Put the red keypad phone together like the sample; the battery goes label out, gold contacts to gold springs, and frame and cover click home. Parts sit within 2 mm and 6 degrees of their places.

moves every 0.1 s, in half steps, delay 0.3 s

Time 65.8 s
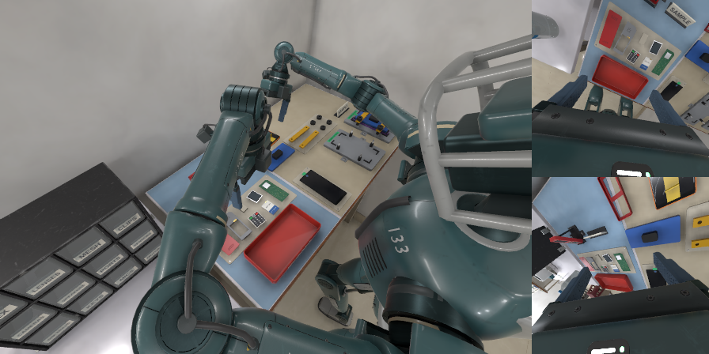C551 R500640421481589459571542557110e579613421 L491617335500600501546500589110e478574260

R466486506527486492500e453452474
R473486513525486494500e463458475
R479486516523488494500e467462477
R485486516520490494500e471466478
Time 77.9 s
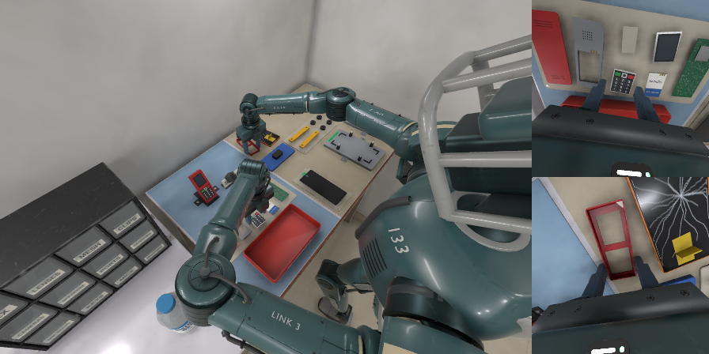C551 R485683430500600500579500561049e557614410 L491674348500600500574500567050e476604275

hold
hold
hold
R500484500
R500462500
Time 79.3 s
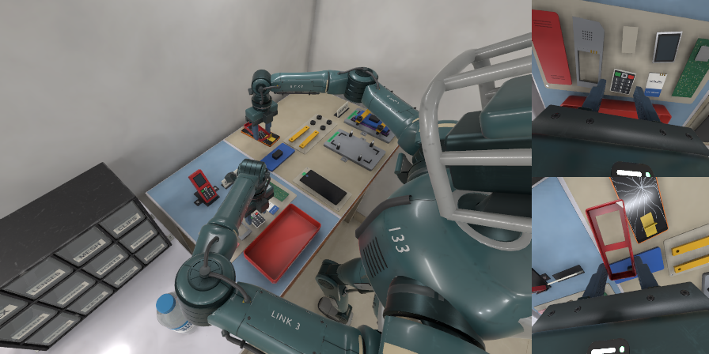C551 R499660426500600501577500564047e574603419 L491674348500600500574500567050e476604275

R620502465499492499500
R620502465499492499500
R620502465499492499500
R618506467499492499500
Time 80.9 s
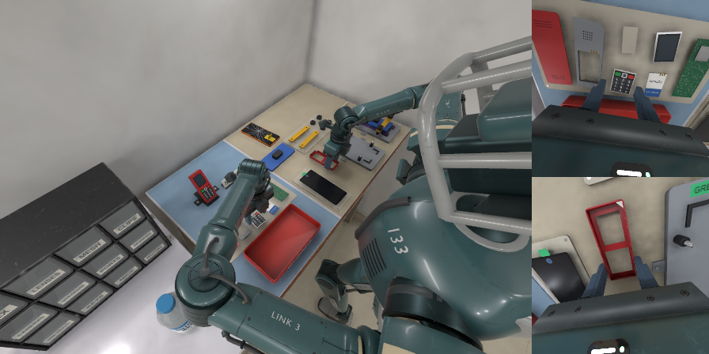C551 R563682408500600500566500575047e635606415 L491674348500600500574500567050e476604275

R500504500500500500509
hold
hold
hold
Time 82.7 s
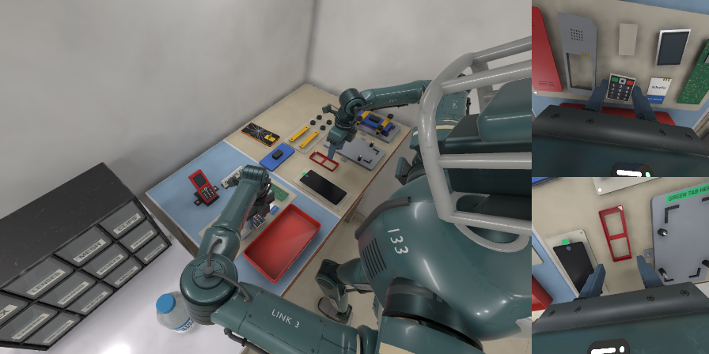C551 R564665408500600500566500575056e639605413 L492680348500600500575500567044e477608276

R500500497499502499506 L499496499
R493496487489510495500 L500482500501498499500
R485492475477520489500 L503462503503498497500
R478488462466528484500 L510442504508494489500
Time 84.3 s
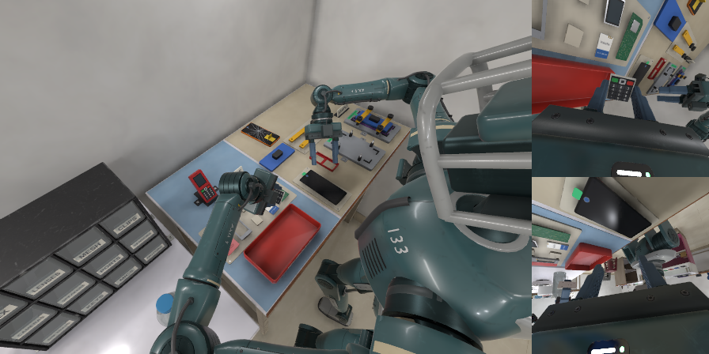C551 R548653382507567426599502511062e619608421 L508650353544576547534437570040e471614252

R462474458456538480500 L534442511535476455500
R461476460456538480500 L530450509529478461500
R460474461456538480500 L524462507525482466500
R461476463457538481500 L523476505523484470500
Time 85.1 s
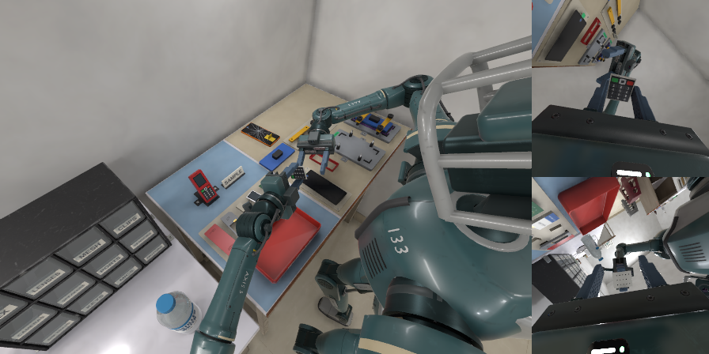C551 R531643364470514406587464467062e619611421 L521629357550514585468411534040e475632237

R497496497496504499500 L503538500
L500520500
R500500500 L500508500500500500500
hold
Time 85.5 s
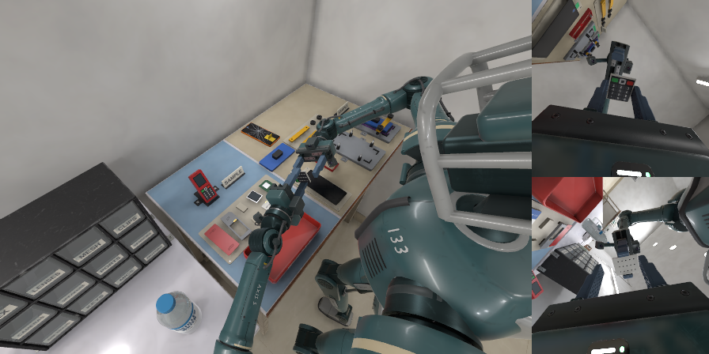C551 R527640360455501411577450460062e620612421 L524636357545500589455414523040e482646235

hold
hold
R497500489497500500500
R491498478
R488498475497500500500
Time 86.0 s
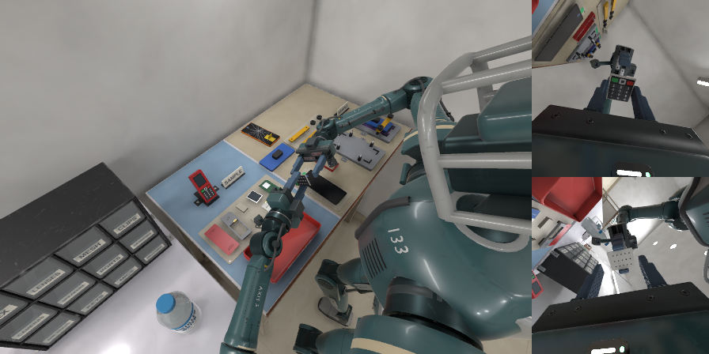C551 R526640360455500411577450461062e620612421 L524638357546500589455413523040e484649235

R491498480
R496500490
R499500496
hold
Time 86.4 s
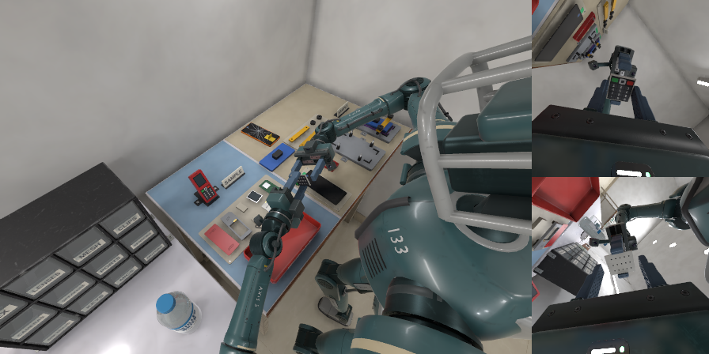C551 R525640356455499411577449462062e618613421 L524638357546500589455413523040e484648235

R500500500500500500497
R500500500500500500496
R500500500500500500497
hold
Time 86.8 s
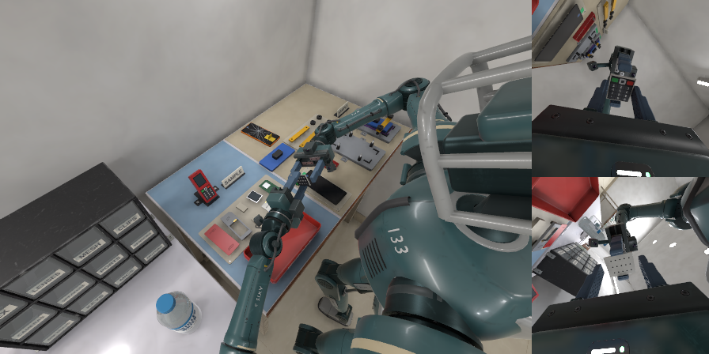C551 R524640355454499411577449461062e617613421 L524638357546500589456413523040e484648235

R500500500500500500497
hold
R500500500500500500497
hold
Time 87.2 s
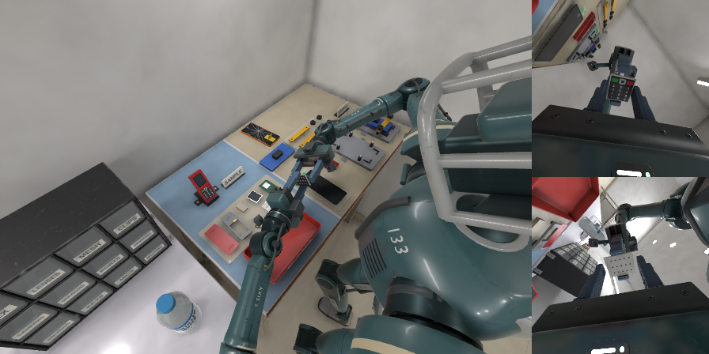C551 R524640355454499411577449461053e617613421 L524638357546500589456413523040e484648235

R500500500500500500497
hold
R500500500500500500497
hold
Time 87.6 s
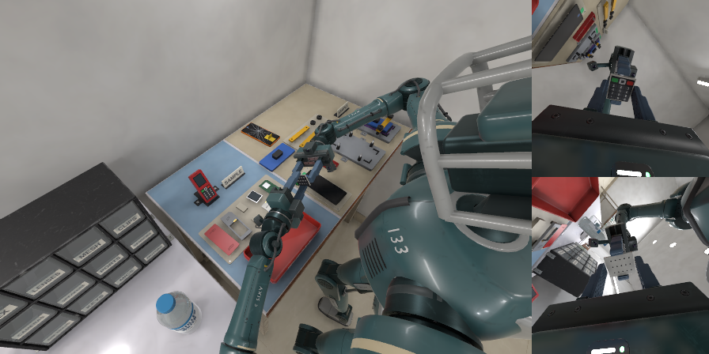C551 R524640355454499411577449461048e617613421 L524638357546500589456413523040e484648235

hold
hold
L500500500500500500512
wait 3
R504502507501498499500 L496500493500500500497
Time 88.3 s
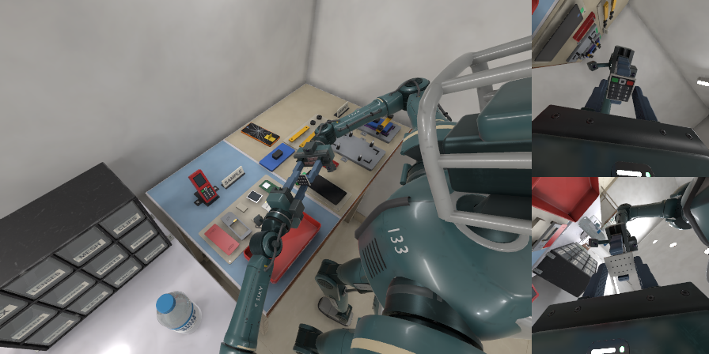C551 R524640355454499411577449461047e617613421 L524638357546500589456413523049e484648235

R513504521504498499500 L485502478499500501500
R522512538514496494500 L477506469492502509500
R531524546530494490500 L468510472483508517497
R538534553542490482500 L466514487478510523500
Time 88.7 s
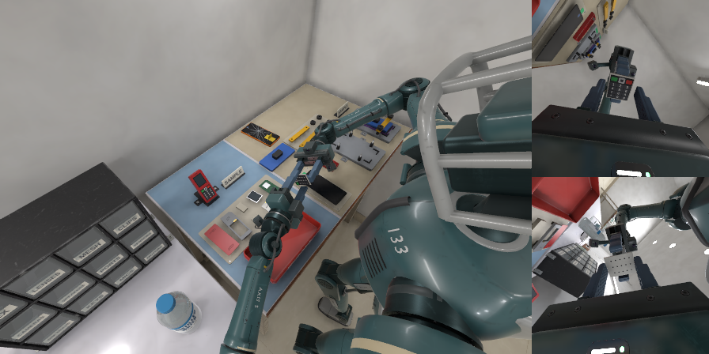C551 R525640356455499411577449462047e618613421 L523638356545500589456413523049e484649234

R545542560552488478500 L470518502474510525500
R549546567556488476500 L473520516468514530500
R552546570559488476500 L469524526461516538500
R552546573559488476500 L462526530457518542500e465412580
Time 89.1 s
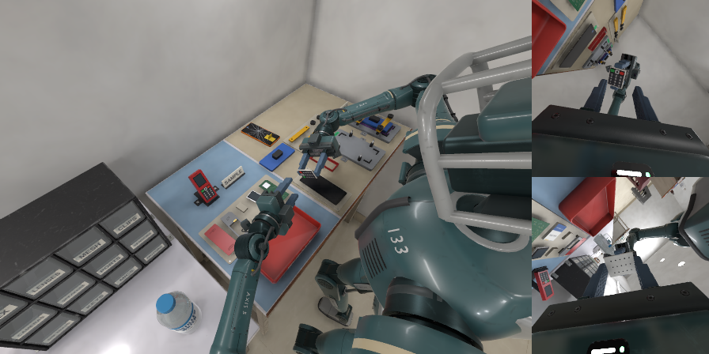C551 R532645366461524411575452454047e624609420 L517641352549517586468412535046e481642230

R552544573558486475500 L460528530456518543500e475412590
R552544573558486475500 L460526530456520543500
R551542574559486476500 L458526529454520545500
R549538570555488478500 L458522529454518545500
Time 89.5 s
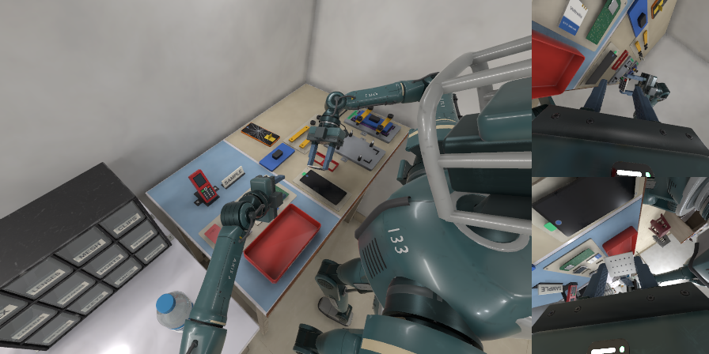C551 R543655381476564427572461442047e630606418 L510646357549552570497421561046e473627242

R544532564548490479500 L457522528456518546500
R538530556542490482500 L459520525460518542500
R533532549538490484500 L462516522463516536500
R529538545534492485500 L468518519468512530500
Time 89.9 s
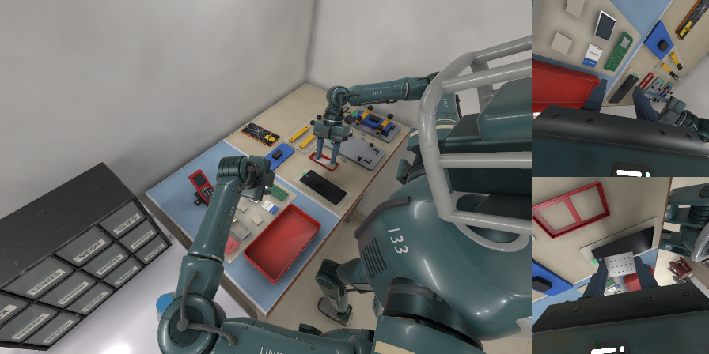C551 R553663396494590457572474436047e631606417 L502651364534584541528449581046e472611263

R528548540531494485500 L471522516472512529500
R520550531524496490500 L472538515475512526500
R512542517513496496500 L476556513478510523500
R503526506504498499500 L485570510485506516500
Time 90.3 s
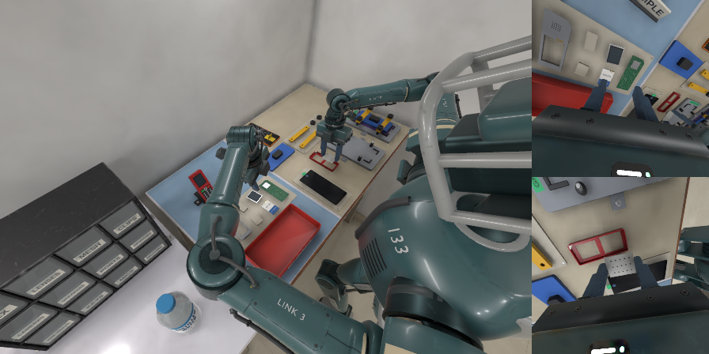C551 R560670406507598482573483434047e631606417 L495655368514598515546480586046e480601282

L492574506492502509500
R499502499 L497566503
L500550500
L501528499
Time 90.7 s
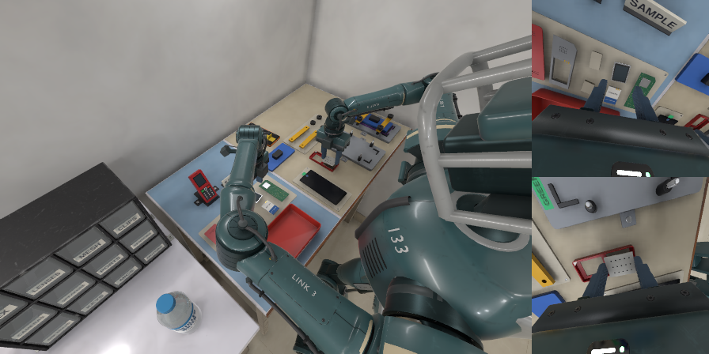C551 R562678409511599490574485435047e630607418 L490667371501600500553499585046e488603294

L500512500
hold
L500500500
hold
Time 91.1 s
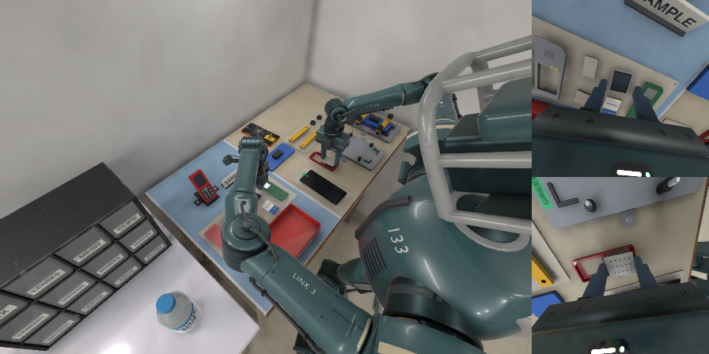C551 R562678409511599490574485434047e629607418 L490676370500600500553500585046e490609296

hold
hold
R503508500
R503516500
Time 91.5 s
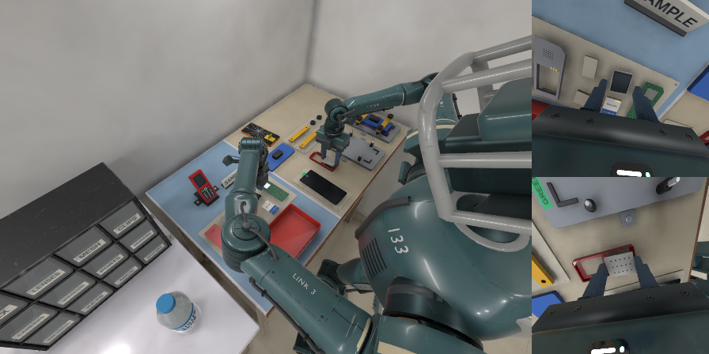C551 R562678409511599490574485434047e629607418 L490676371500600500553500585046e490609296

R503516500
R500512500
R500508500
R500506500
R500504500
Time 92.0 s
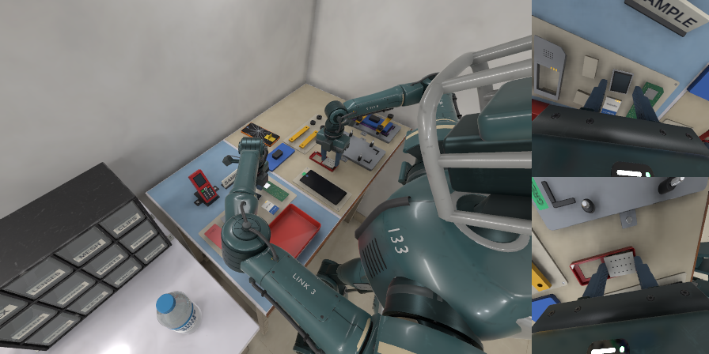C551 R563680409511599490574485434047e629607418 L490676371500600500553500585046e490609296

hold
hold
hold
R500500500499500501507
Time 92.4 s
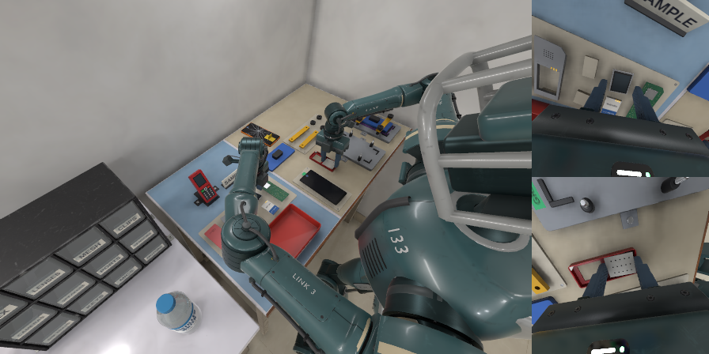C551 R563682409511599490574485434047e629607418 L490676371500600500553500585046e490609296

hold
hold
hold
hold
hold
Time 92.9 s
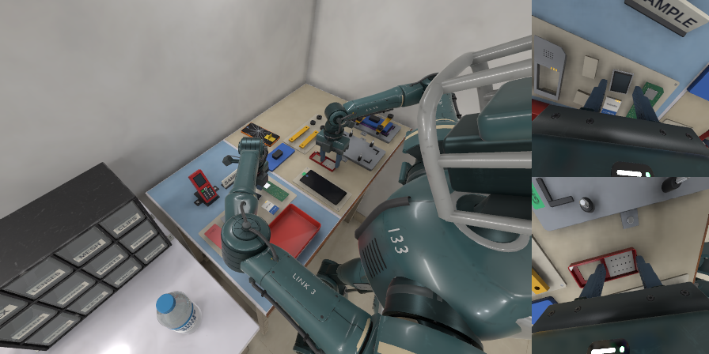C551 R563682409510599490574486435054e629607418 L490676371500600500553500585046e490609296

R500480500 L501510499500502500500
R500462500 L503520497
R500456500 L503524497
R501462499 L501520499
R500456500
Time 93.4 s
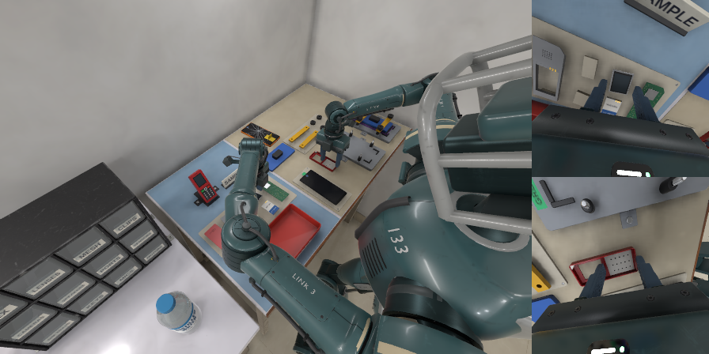C551 R563679409510599490574486435054e630607418 L490677370500600500554500584046e490609296

R500448500 L500504500500500500497
R500454500 L500500500500500500496
R500468500 L500500500500500500497
R500484500
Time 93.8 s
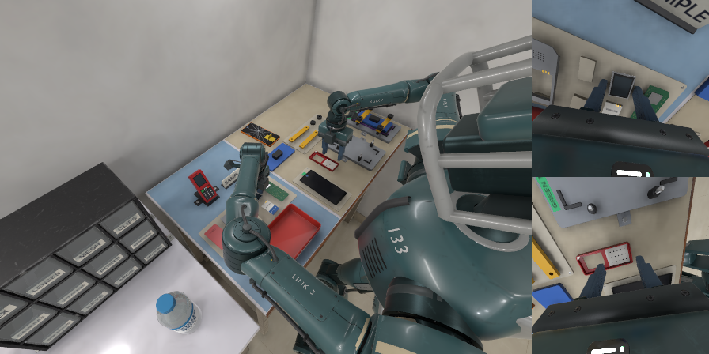C551 R563670409510599490574486435054e631606417 L490680370500600500554500584046e490611296

L500500500500500500497
hold
L500500500500500500497
hold
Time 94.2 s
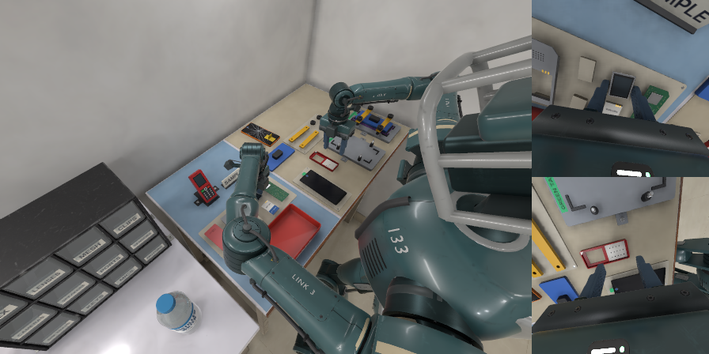C551 R563664409510599490574486434054e632605417 L490680370500600500554500584037e490611296

hold
L500484500501500499500
L503464500503500497500
L511442497510496490500
L523430494517492483500
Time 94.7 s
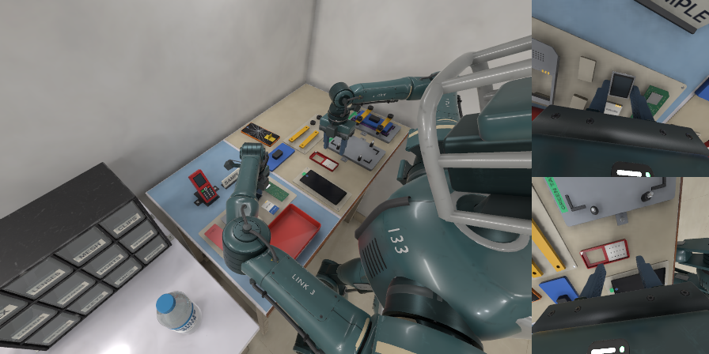C551 R563664409510599490574486434054e632605417 L491680370500600500554500584036e490611296

L525434491522490480500
L530448492525490477500
L534456491528488471500
R499500499497500500505 L538456489532486467500
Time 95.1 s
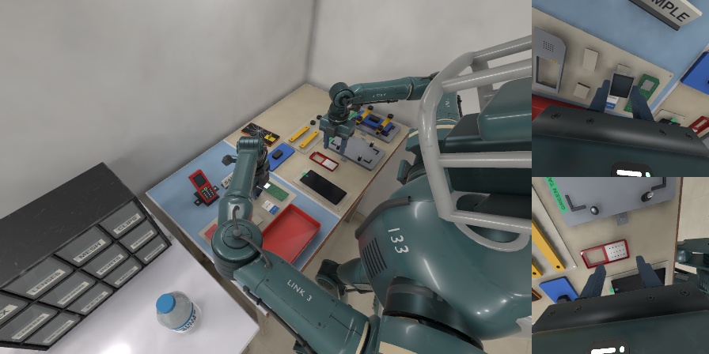C551 R563664409510599490574486435054e632605417 L493670370507600507551491585036e485607291

R490494485489502503500 L544450486537484461500
R477488467476504510500 L548444485540482458500
R462482447462508516500 L548442485542482457500
R455476434451512522500 L548440485543482458500
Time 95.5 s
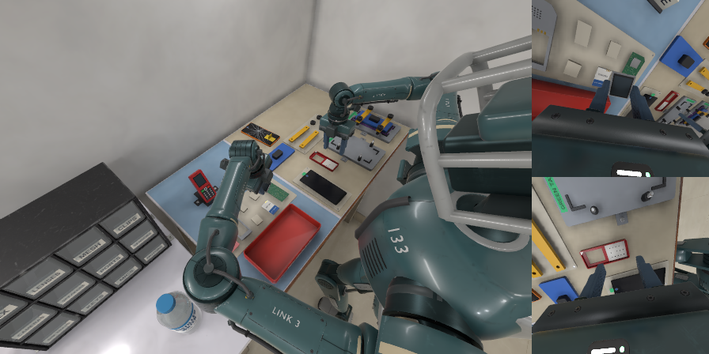C551 R563664409510599489574485435057e632605417 L500659368524593528539465585036e477607277

R449470429445514522500 L545440485543482458500
R448468427444512524500 L545438485540482458500
R446468429444512524500 L544440484540482458500
R448466430444514524500 L539442485539484462500
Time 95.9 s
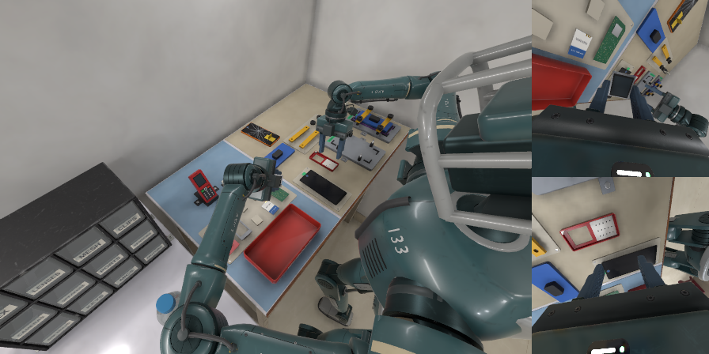C551 R556661399499594465573476435059e631605417 L509647364543570557513432572036e472617258

R449464432444514524500 L532452484535486467500e512540453
R449464432442512525500 L527462487528488471500e512536464
R449464434442512525500 L525478488525490474500e516542471
R449462437444514524500 L522490488526490475500
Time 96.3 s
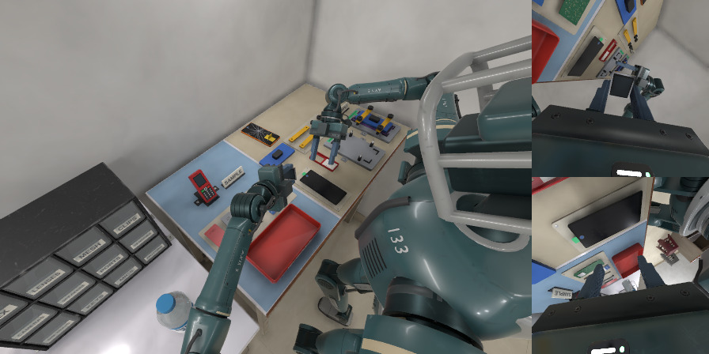C551 R545654384480570432572463441059e630606417 L518635361550536579483415549036e473628245

R451462439447514524500 L518518490522492480500
R455464443450512524500 L514540491514494486500
R467472457461508518500 L508542497507496493500
R477482472473506510500 L504532499
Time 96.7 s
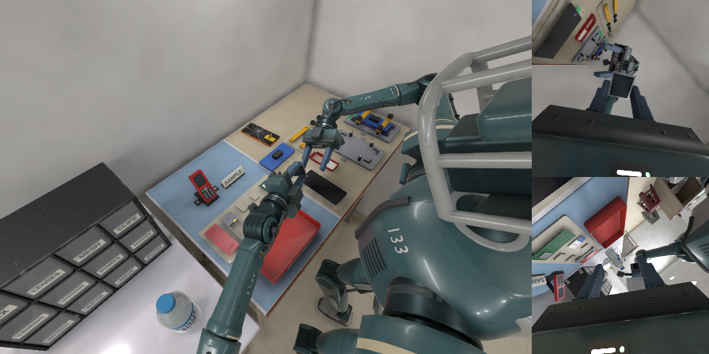C551 R534646370464533413574454451059e627608419 L523629358548509587462412530036e477636238

R488490486486504506500 L503518500501500499500
L500508500
hold
hold
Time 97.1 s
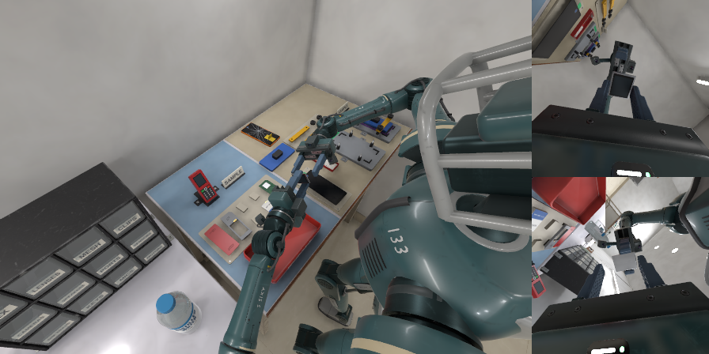C551 R527640361455503411577450460059e621613420 L525637357545500589456413522036e483648235

R498498487499498499500
R495498476e485496505
R492498473e483502503
R491498480e487506502
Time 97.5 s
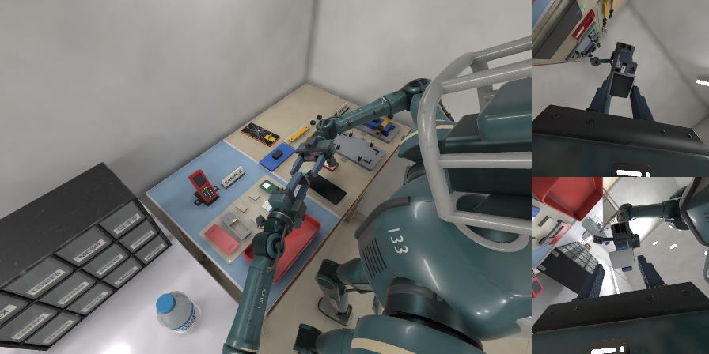C551 R526640360454500411577450460059e621613420 L525638357545499589455413522036e485650234

R496502487e493504502
hold
hold
hold
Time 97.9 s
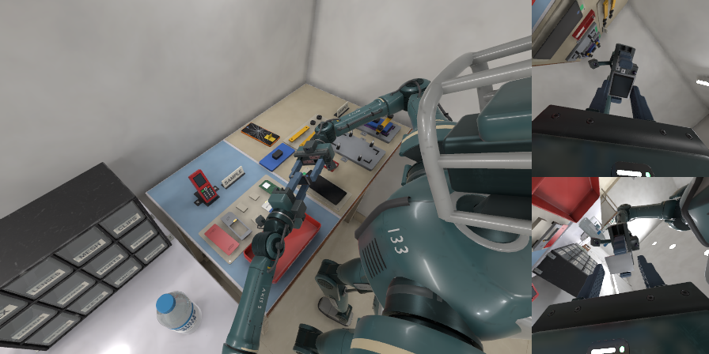C551 R525639355455500411577449462059e618614421 L525638357545500589455414522036e484650234

R500500500500498500497
hold
R500500500500500500497
hold
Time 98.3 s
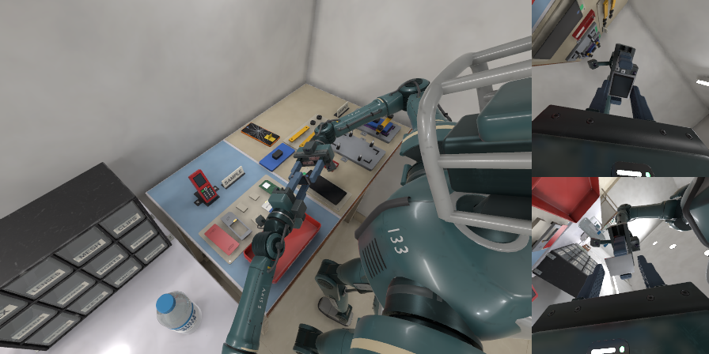C551 R524639355455500411577449462058e618613421 L525638357545500589455413522036e484650234

R500500500500500500497
hold
R500500500500500500497
hold
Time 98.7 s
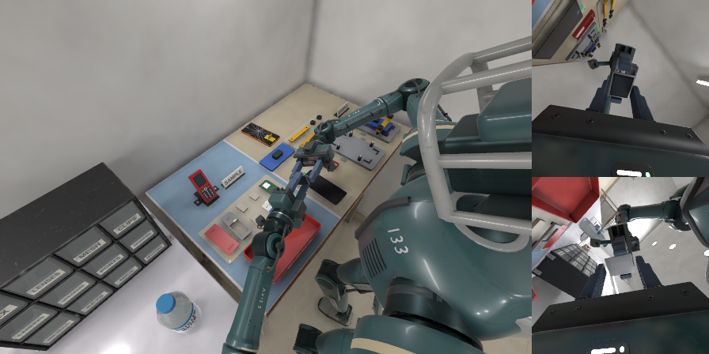C551 R524639355456500410577449462050e617614421 L525638357545500589455413522036e484650234

R500500500500500500497
hold
R500500500500500500497
hold
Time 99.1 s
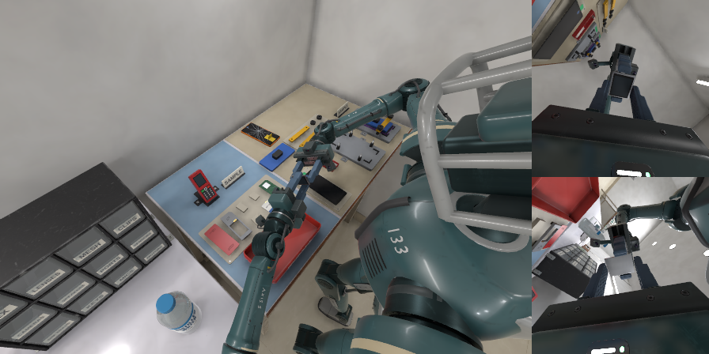C551 R524639355456500410577449462045e617614421 L525637357545500589455413522036e484650234

hold
hold
L500500500500500500512
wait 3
R503502508503500500500 L496500493499500501540
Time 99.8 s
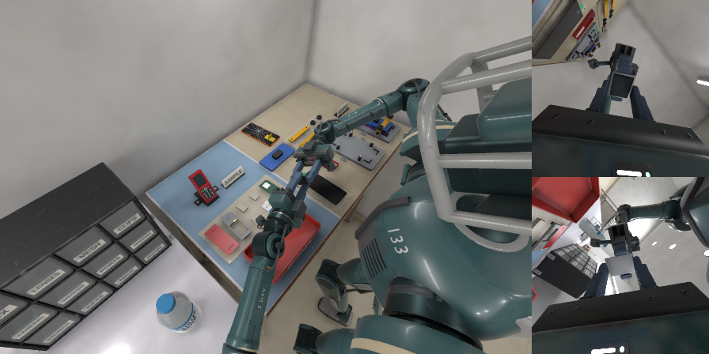C551 R524640355456500410577449462044e617614421 L525638357545500589455413522040e484650234

R512504525507500498500 L488500478499500501540
R519512541517498494500 L477500455494502506540
R525524552531498491500 L462502430488506513540
R529534562546496486500 L453502419479508519535
